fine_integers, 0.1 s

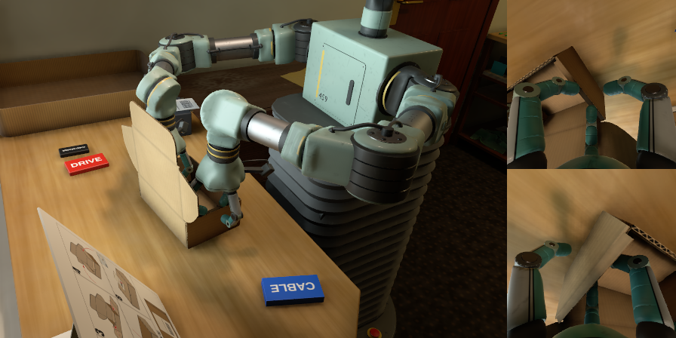R 512 -74 863, -2 9 -100, -17 98 10, 27, tips 0 -41 143, 9 7 134, -9 7 134. L 478 129 913, 2 -8 -100, -16 98 -9, 39, tips 0 28 132, 24 -14 133, -24 -14 133. Base. Camera 773 750 1482, -43 -71 -55, -88 48 6
51244,-7409,86291,2702,-31148,-1479,2657,0,-4147,14333,883,696,13384,-872,694,13436,47818,12861,91271,-2593,31141,-1319,3936,0,2757,13224,2388,-1387,13256,-2411,-1394,13273,0,0,0

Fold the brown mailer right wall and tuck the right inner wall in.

51342,-7434,86249,2701,-31188,-1078,879,0,-4051,14332,500,271,13207,-396,268,13245,47696,12984,90031,-2628,31231,-1060,5538,0,2756,13225,3724,-2000,14044,-3311,-1501,13773,1,1,-4
